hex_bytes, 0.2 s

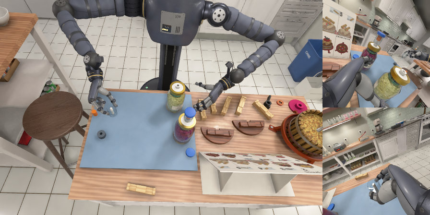R -188 663 398, 68 57 -45, -55 0 -83, 20, tips 16 22 124, 15 68 125, 6 45 63, -10 42 57, -22 41 52. L 200 718 523, -90 41 15, 17 0 99, 96, tips 15 25 116, 21 -119 116, 4 -119 118, -13 -119 114, -28 -113 96. Base. Camera 874, 4 85 53, 100 -4 0

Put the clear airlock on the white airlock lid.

9296278948CE7FA76DF428008008008008008008008008007FF80D7F57FA8107F1800800800800800800000800800800800800800800800800800800800800800800800800800
